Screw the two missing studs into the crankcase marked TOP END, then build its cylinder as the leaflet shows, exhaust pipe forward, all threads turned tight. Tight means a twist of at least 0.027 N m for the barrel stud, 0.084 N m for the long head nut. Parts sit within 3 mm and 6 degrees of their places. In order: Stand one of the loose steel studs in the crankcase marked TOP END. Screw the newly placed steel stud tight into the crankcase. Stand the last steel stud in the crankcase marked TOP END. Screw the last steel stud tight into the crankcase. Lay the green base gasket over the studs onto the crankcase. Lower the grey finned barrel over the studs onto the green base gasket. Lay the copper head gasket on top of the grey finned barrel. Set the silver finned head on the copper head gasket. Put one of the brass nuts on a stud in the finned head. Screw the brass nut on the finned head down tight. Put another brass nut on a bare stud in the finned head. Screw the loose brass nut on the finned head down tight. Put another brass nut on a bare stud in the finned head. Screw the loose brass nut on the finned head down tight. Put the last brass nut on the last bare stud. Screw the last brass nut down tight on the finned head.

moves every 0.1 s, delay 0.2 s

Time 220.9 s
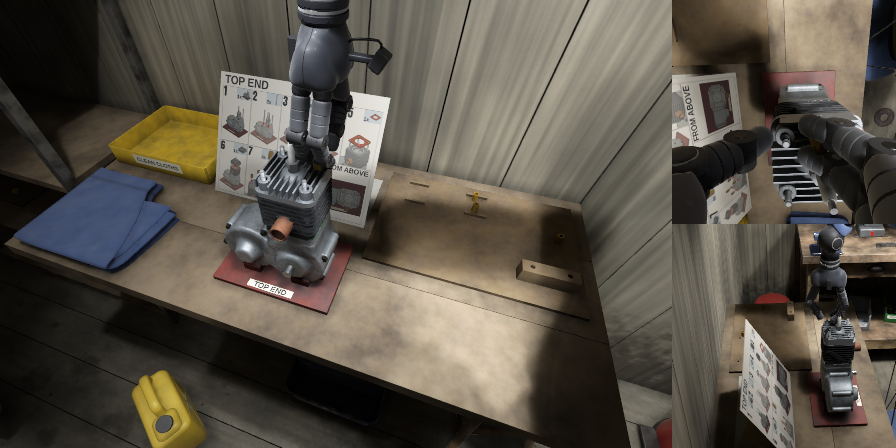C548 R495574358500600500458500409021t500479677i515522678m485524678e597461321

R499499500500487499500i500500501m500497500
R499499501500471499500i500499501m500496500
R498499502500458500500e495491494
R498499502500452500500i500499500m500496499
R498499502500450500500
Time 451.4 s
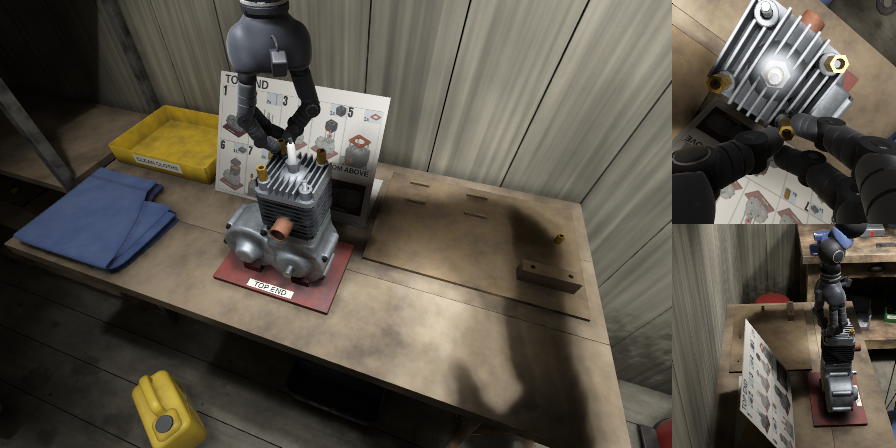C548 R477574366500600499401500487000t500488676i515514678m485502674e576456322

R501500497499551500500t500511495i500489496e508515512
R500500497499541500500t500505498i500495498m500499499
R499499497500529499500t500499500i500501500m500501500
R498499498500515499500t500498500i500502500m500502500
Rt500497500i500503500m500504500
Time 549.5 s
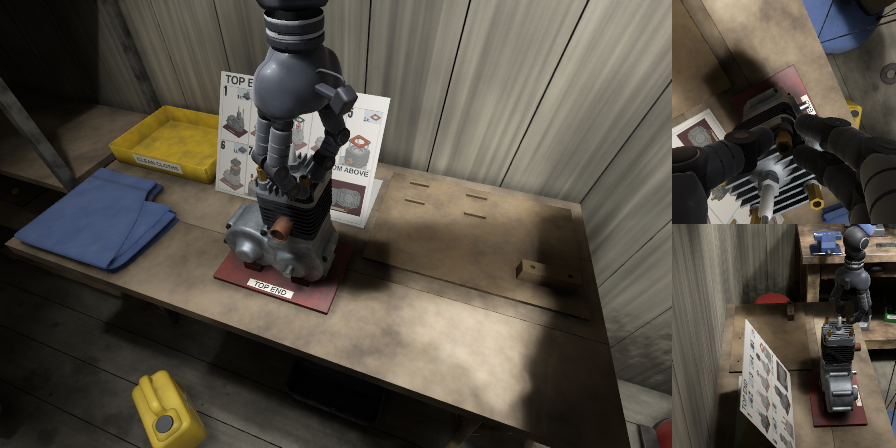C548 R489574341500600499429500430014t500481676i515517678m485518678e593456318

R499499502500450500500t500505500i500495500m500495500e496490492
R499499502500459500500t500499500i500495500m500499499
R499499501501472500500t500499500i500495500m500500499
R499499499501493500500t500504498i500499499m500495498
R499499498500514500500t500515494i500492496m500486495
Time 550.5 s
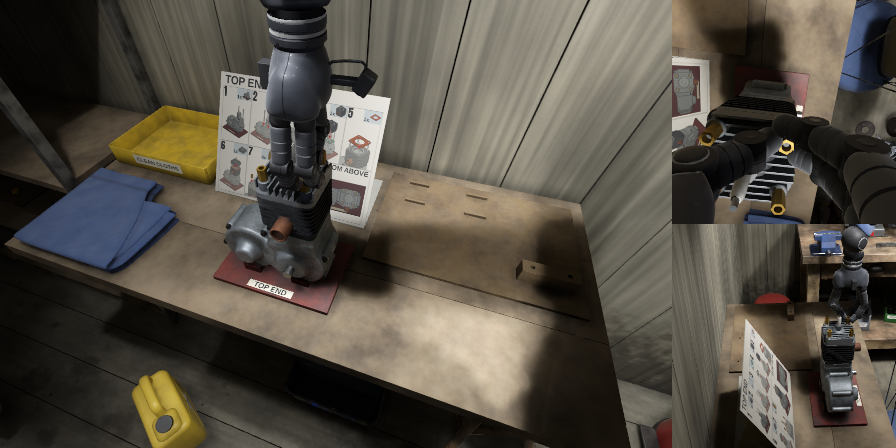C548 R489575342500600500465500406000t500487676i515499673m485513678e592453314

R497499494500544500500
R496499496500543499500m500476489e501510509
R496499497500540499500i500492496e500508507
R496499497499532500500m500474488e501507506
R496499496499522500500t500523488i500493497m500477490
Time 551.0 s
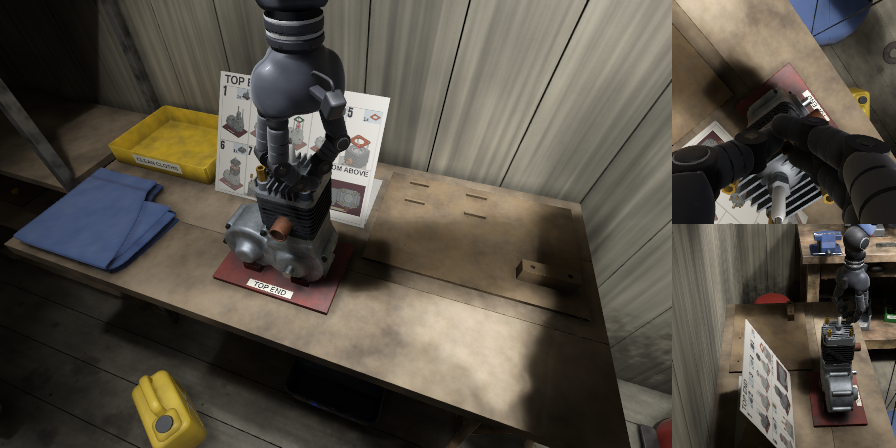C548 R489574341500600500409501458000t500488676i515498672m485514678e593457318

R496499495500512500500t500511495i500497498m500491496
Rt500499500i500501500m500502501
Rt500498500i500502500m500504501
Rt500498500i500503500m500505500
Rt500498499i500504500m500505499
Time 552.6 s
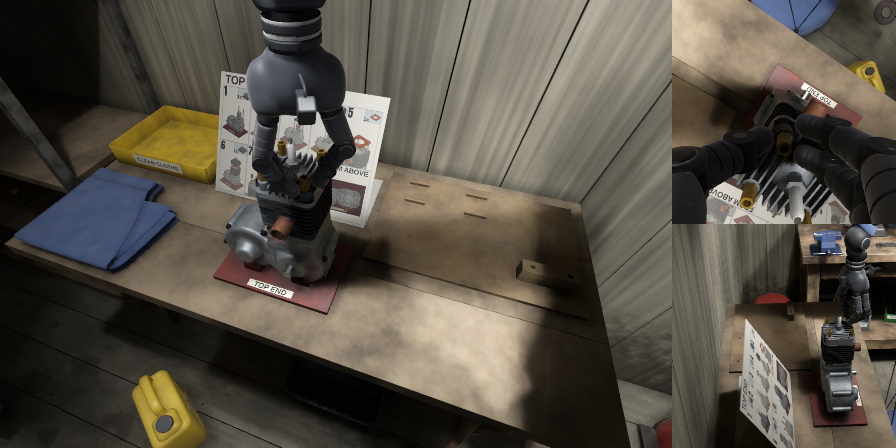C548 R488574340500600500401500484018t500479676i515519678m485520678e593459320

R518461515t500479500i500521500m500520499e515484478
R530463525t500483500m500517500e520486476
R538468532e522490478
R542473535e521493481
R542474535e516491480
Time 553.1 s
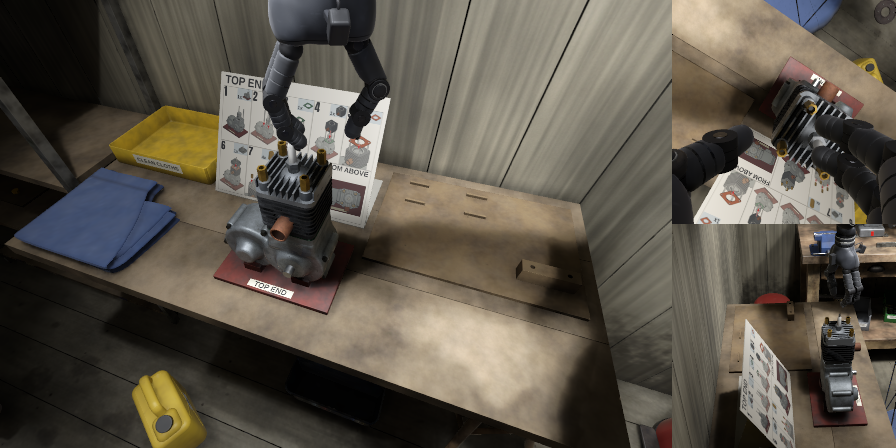C548 R498557349500600500401500484055t500460677i515538678m485538678e600452311

R539476533e506482474
R534479528e501481476
R525487521e501490487
R517498515e503500498
R509507509
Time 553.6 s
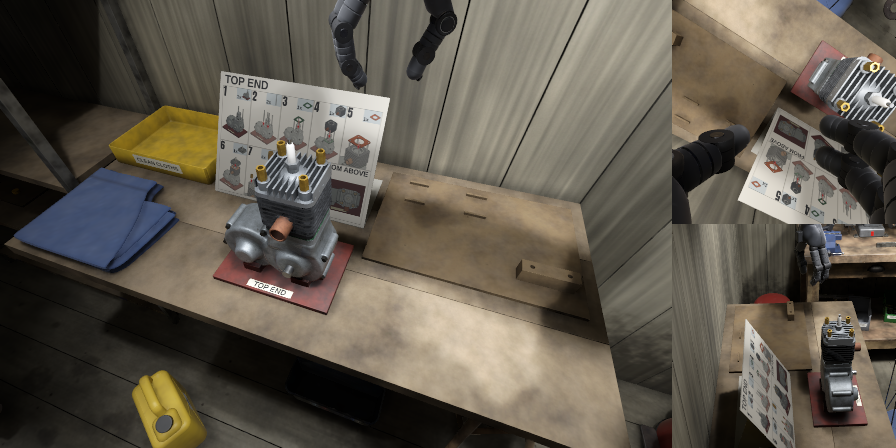C548 R518545365500600499401499485059t500458677i515540678m485540678e607446298

R503510503
R499506499
hold
hold
hold
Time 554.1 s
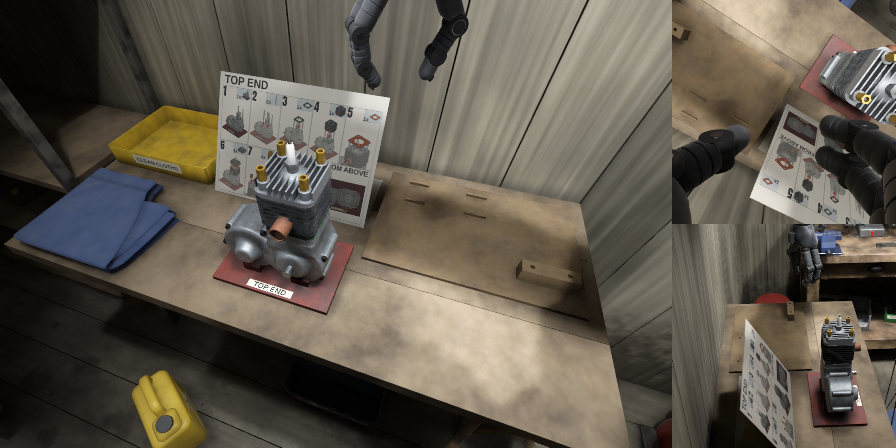C548 R522548369500600500401500485059t500458677i515540678m485540678e608447298

hold
hold
hold
hold
hold
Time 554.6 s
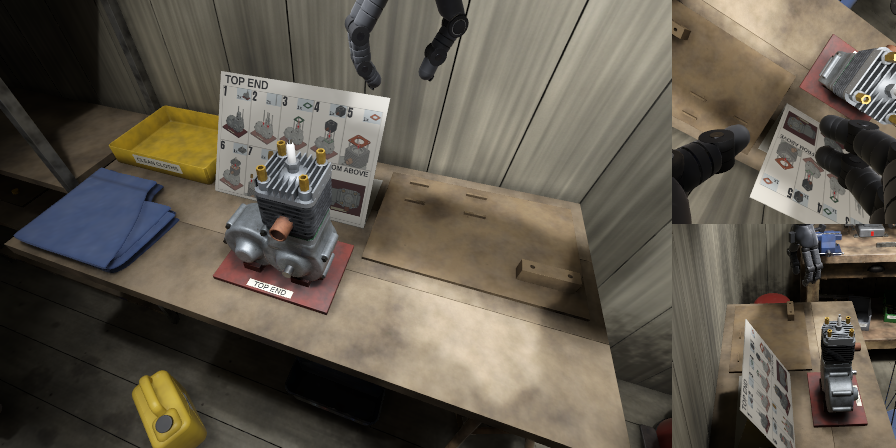C548 R522548369500600500401500485059t500458677i515540678m485540678e608446299

hold
hold
hold
hold
hold
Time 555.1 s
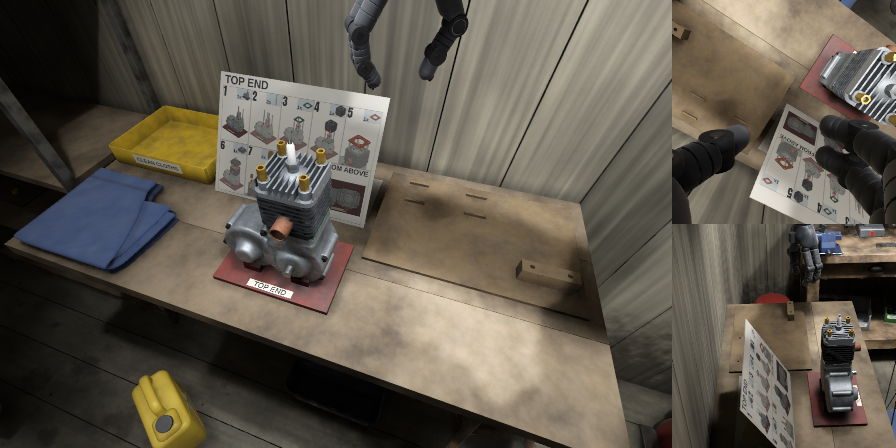C548 R522548369500600500401500485059t500458677i515540678m485540678e608446299

done
